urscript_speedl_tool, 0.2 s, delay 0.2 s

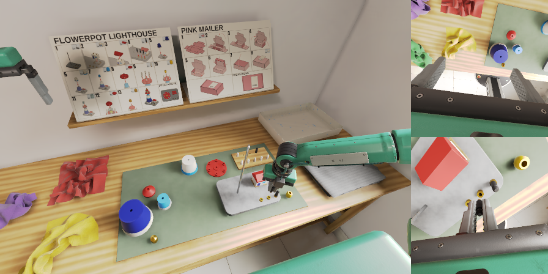R 278 674 393, 0 100 -1, 96 0 -26, 11. L -463 251 386, 0 100 0, 97 0 26, 110. Base. Head -15 44. Camera 1558, 0 69 72, 100 0 0

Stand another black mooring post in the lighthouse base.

speedl(in_tool([-0.004, -0.002, 0.018, 0.00, 0.00, 0.00]), a=5) # right
rq_move(255) # right
speedl(in_tool([0.000, 0.000, 0.000, 0.00, 0.00, 0.00]), a=5) # left
rq_move(0) # left
set_base([0.000, 0.000, 0.00])
set_head([0.00, 0.00])
